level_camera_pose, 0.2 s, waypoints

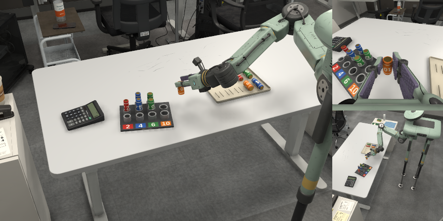R 56 832 1275, -60 52 61, 74 5 68, 25. Base. Camera 956, -1 61 80, 100 1 0
R514708569440552561574505568025 B500500500

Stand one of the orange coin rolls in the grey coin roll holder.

R507709563434539565571502571016
